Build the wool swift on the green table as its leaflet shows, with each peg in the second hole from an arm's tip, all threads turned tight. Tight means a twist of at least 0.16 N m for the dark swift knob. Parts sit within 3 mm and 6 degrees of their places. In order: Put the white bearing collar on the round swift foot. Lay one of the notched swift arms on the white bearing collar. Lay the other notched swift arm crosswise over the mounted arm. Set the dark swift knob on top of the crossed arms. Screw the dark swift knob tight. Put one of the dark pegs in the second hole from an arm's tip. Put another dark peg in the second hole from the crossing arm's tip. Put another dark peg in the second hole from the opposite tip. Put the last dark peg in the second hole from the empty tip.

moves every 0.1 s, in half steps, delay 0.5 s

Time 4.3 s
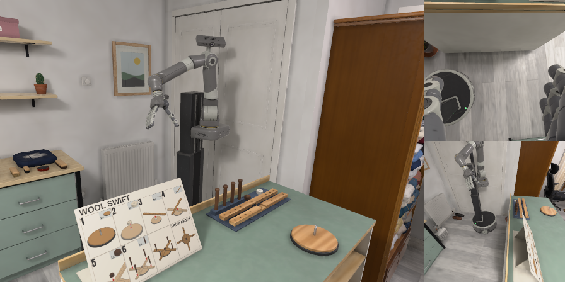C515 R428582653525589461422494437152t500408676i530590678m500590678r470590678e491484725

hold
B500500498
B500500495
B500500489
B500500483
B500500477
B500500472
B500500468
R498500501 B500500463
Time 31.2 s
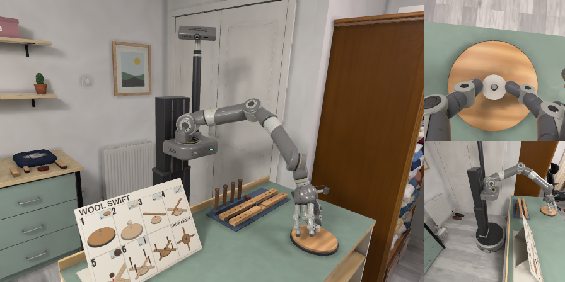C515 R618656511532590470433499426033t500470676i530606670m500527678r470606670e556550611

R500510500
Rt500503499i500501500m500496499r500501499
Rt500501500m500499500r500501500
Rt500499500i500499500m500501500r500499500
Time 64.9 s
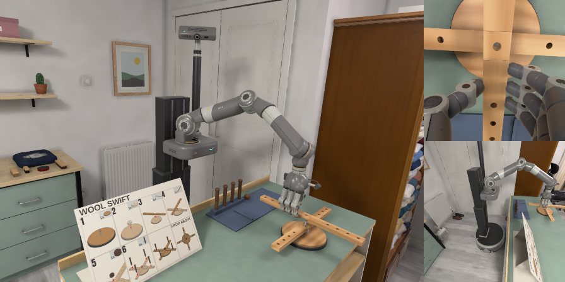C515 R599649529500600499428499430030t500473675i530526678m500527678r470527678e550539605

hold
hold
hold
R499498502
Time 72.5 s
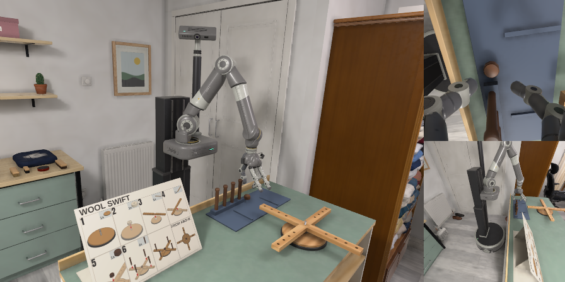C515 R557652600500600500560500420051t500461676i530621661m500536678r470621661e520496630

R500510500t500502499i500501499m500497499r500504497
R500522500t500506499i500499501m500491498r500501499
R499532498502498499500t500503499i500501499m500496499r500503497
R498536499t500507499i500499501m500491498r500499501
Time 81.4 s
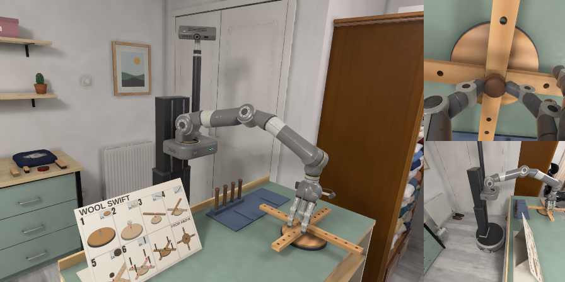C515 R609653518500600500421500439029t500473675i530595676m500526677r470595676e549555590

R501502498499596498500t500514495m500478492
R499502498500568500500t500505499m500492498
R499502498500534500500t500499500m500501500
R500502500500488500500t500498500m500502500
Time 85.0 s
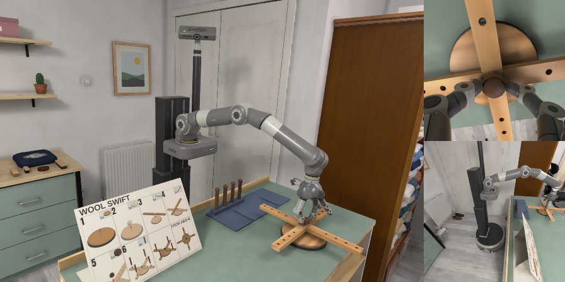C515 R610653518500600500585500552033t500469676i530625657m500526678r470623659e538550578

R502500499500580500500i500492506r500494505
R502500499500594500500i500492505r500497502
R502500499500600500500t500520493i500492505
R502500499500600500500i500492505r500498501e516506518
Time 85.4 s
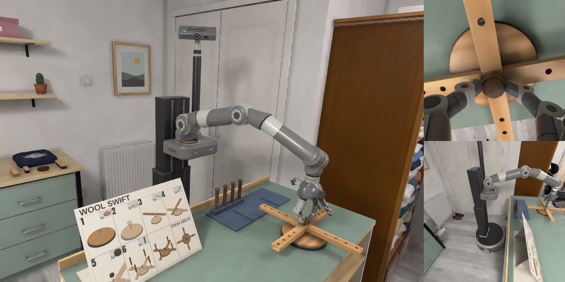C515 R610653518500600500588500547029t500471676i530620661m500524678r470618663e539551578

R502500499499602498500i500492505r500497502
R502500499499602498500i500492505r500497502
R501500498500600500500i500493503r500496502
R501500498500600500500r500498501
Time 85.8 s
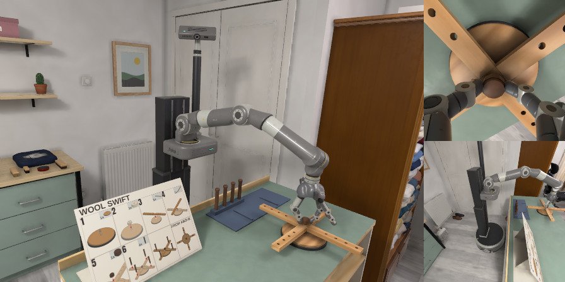C515 R610653517500600500599500484029t500472676i530609669m500524678r470609670e541552580

R499500498500600500500
R499500498500600500500i500497501r500497501
R499500498500600500500
R500500500498600501500
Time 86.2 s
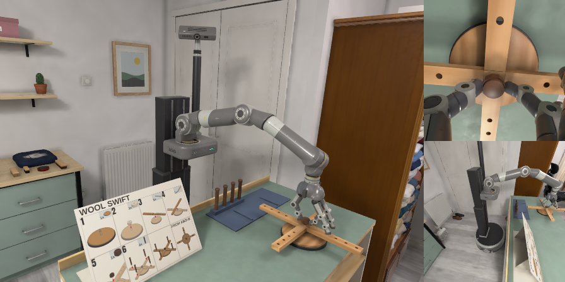C515 R610653517500600500558500419029t500472676i530600674m500524678r470606671e544553584

R500500500498602501500r500495502
R499500498500602500500
R499500498500600500500r500495502
R500500500500600500500
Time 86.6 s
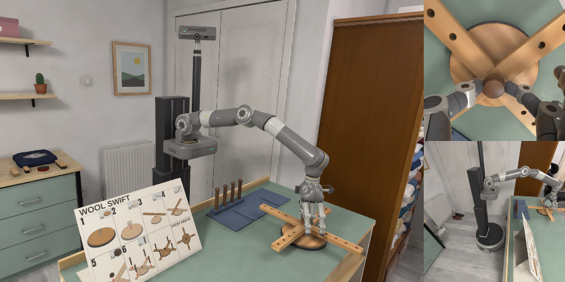C515 R609653517500600501483501401029t500472676i530596675m500524678r470602673e546554586

R500500500498600501500
R500500500498600501500
R500500500500600500500
R500500500500600500500
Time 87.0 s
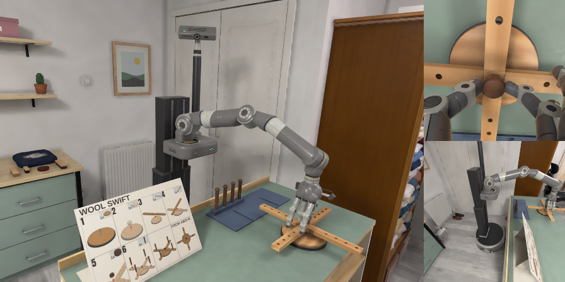C515 R609653517500600500418500443029t500472676i530594676m500524678r470597675e548556589

R500500500500594500500t500514496m500480493
R500500500500566500500t500504499m500494498
R499500498500530500500t500499500m500501500
R498500499500484500500t500498500m500502500
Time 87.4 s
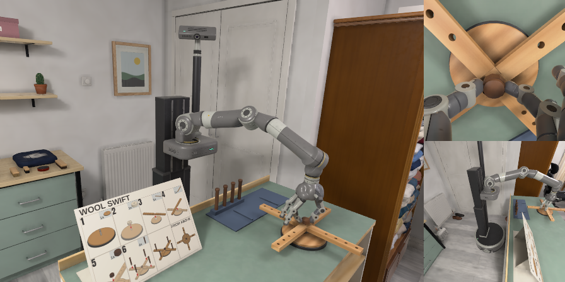C515 R609653518500600500402500517029t500472676i530594676m500524678r470595676e551558592

R498500499500446500500t500496500m500502500
R499500498500418500500t500495500i500502499m500504500r500502499e495494497
R500500500500402500500t500495500i500514492m500505500r500514492
R500500500500396500500t500498500i500520489r500517491
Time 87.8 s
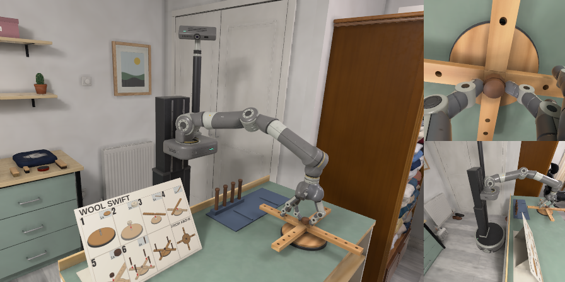C515 R609653518500600500428500570031t500472676i530594676m500526678r470595676e552560594

R499500498500396500500t500499500i500518490m500502500r500516490
R499498498500396500500i500513491r500514491
R502498499500396500500i500511491r500512491
R502500499500396500500i500509493r500510493
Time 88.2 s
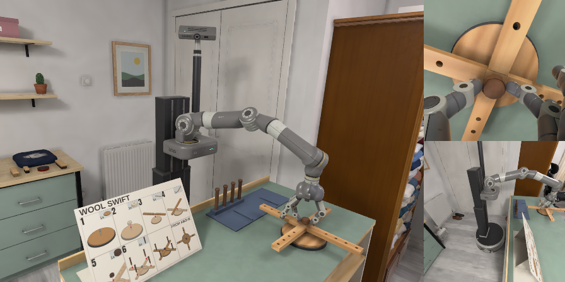C515 R609653517500600500404500530038t500467676i530595676m500529678r470596675e551558592

R502500499502396499500r500506495
R501498498502396499500i500503498
R500498500500396500500i500501499
R501500502500396500500
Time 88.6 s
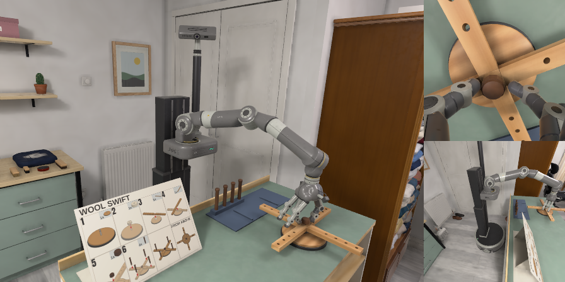C515 R609653517500600500413500451043t500466676i530616664m500532678r470617663e548555589

R501500502500396500500
R500500500500398500500
R500500500500400500500
R501500502500402500500
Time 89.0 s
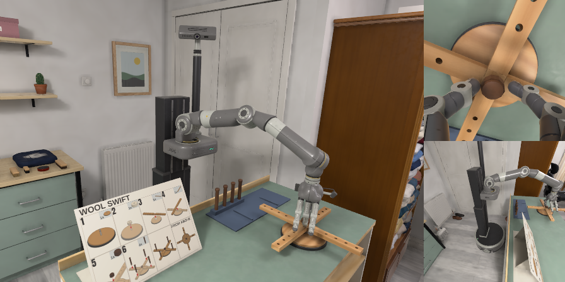C515 R610653517500600500477500403043t500466676i530625657m500532678r470624658e546554586

R501500502500402500500
R500500500501402502500
R498500501501402502500
R499500502502402499500
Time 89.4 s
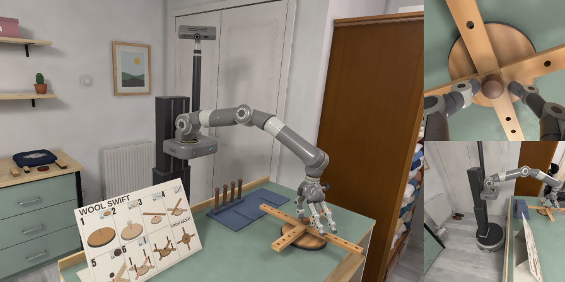C515 R610653517500600500555500416043t500466676i530625657m500532678r470624658e543552583

R498498501500402500500t500502500m500498500
R500498500500420500500t500505500m500495500
R500500500500444500500
R500502500500468500500t500505500m500495500
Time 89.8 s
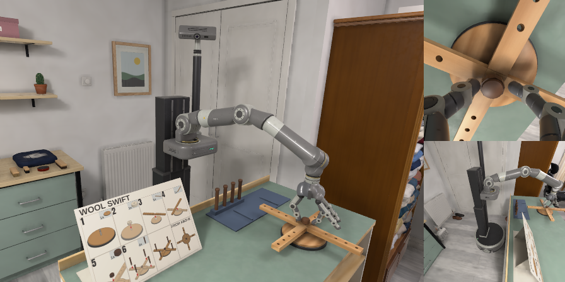C515 R610653517500600500595500469043t500466676i530625657m500532678r470624658e541552581

Rt500499500m500495500
Rt500505498i500499501m500493498
Rt500512496i500493506m500483494r500497503
Rt500520493m500474489r500493506
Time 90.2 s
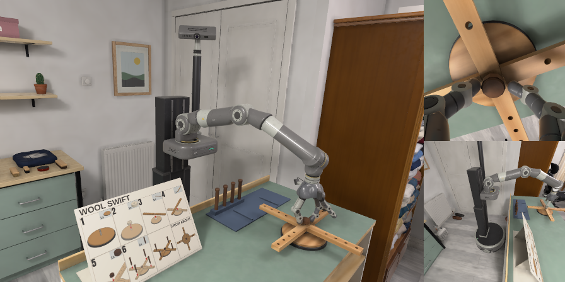C515 R610653518500600500590500544038t500468676i530625657m500529678r470624658e539551578

R500498500500520500500t500521493i500492506m500473489r500490508
R500498500500548500500i500492506m500473489
R500498500500572500500i500492506r500492506
R500498500500590500500i500492505r500492505
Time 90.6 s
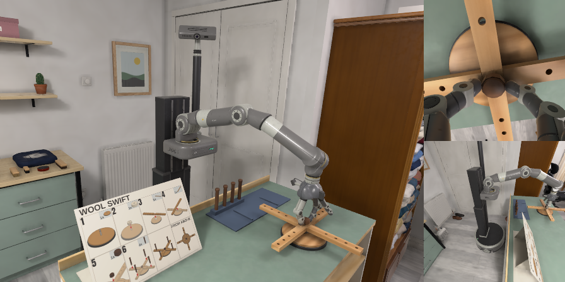C515 R610653518500600500585500552034t500469676i530624657m500526678r470624658e539551578

R501498502500600500500i500492505r500492505
R501498502500600500500i500492505r500493504
R501498502500600500500i500492505r500492504
R502498501500602500500i500492505r500493504e516508518
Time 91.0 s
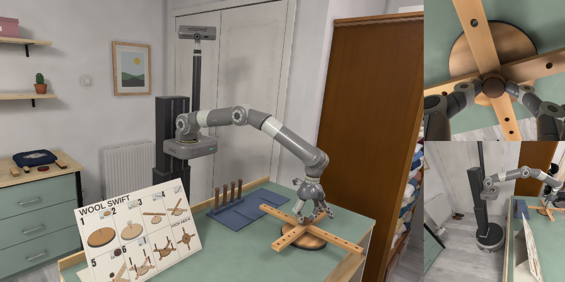C515 R610654517500600500596500529031t500470675i530615665m500525677r470615665e540551579

R502498501500602500500i500493504r500493504
R502498501500600500500r500494503
R502498501500600500500
R502498501500600500500
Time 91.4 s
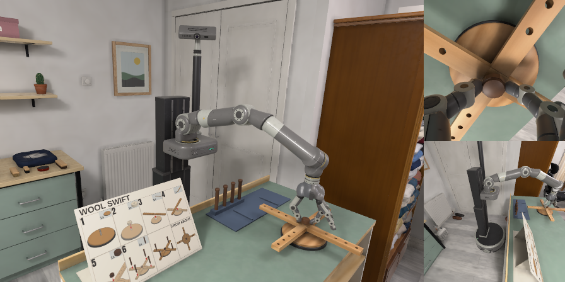C515 R610654517500600500589500455031t500470675i530605671m500525677r470606671e542552581

R502498501500600500500
R502498499500602500500
R504498499500602500500
R504498499498600499500
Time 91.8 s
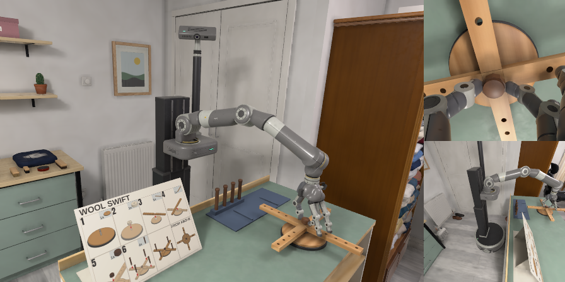C515 R609654517500600500530500405031t500470675i530598676m500525677r470597675e545553585

R502498499498600499500
R502498499500600500500
R502498499500600500500
R501498498500600500500
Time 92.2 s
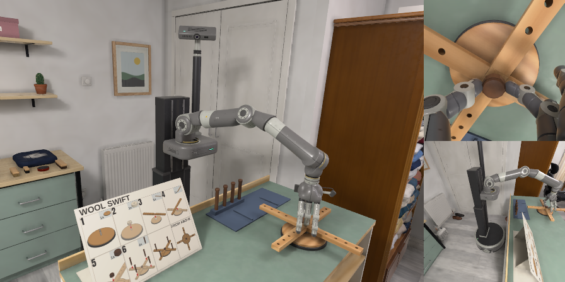C515 R609654517499600501453500412031t500471675i530597676m500525677r470596676e547555587

R501498498500600500500
R501498498500602500500
R501498498498600499500t500517494m500474490r500499500
R499498498498578501500t500507498m500488497
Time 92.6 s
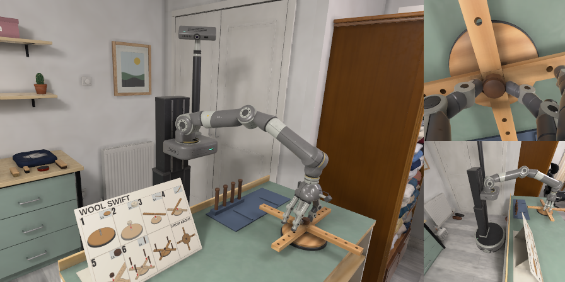C515 R609654518500600500404500471031t500471675i530597676m500526677r470596676e549556591

R499498498500546500500t500499500m500499500r500501500
R499498498500502500500t500498500m500502500r500501500
R499498498500460500500t500497500m500502500
R499500498500430500500t500497500m500502500e494494495
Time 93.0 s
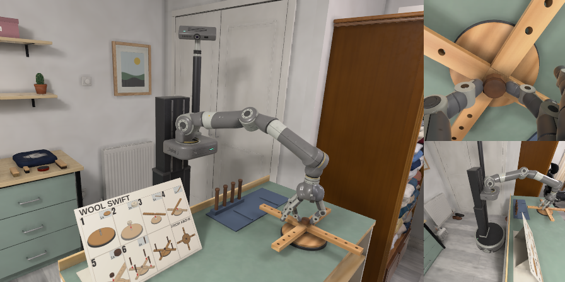C515 R610654518500600501412500548031t500471675i530597676m500526678r470596676e552559593

R499500498499410498500t500498500
R498500501500400500500i500505497m500502500r500505497
R498500501500396500500t500499500i500515491r500516491
R499500498500396500500t500499500i500520487m500502500r500518489
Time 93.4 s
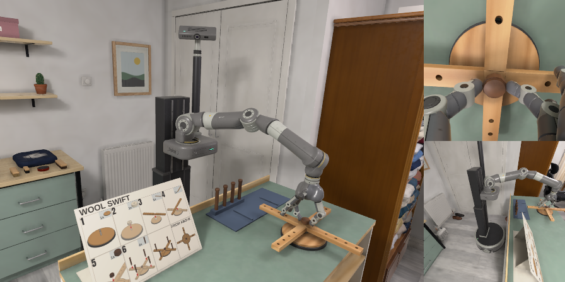C515 R610653518500600500424500565036t500470676i530597676m500529678r470596676e551560593

R502498499500396500500r500518488
R500500500500396500500t500499500i500514490r500514489
R500500500500396500500i500509493r500511492
R500498500500396500500i500506495
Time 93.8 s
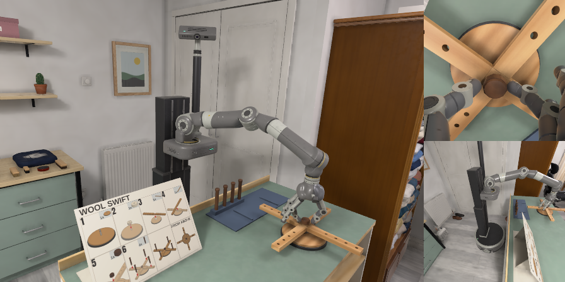C515 R609654517500600500400500499040t500467676i530599675m500530678r470598675e550557591

R500498500502396499500i500503497r500503497
R500500500502398499500r500501499
R500500500500398500500
R500498500500398500500
